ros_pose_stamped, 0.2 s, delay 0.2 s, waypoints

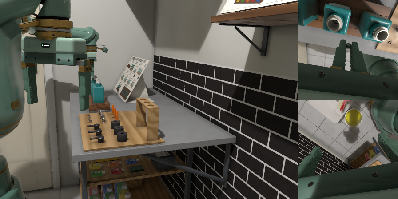R 385 -314 257, -1 0 -100, -94 34 0, 110. L 300 562 191, 2 -1 -100, 26 -97 1, 10. Base. Camera 536 -784 375, 6 97 -23, 100 -6 3
right_pose: {position: {x: 0.3850, y: -0.3143, z: 0.2570}, orientation: {x: 0.573, y: -0.819, z: 0.000, w: 0.003}}
right_gripper: {position: 0.1100}
left_pose: {position: {x: 0.3000, y: 0.5624, z: 0.1911}, orientation: {x: 0.992, y: 0.129, z: 0.007, w: 0.005}}
left_gripper: {position: 0.0102}
base: {forward: 0.0000, left: 0.0000, turn_left: 0.000}

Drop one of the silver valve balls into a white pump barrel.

right_pose: {position: {x: 0.3853, y: -0.3147, z: 0.2569}, orientation: {x: 0.573, y: -0.820, z: -0.002, w: 0.006}}
left_pose: {position: {x: 0.2949, y: 0.6599, z: 0.1944}, orientation: {x: 0.992, y: 0.130, z: 0.005, w: 0.001}}
left_gripper: {position: 0.0003}
base: {forward: 0.0000, left: -0.0003, turn_left: -0.001}
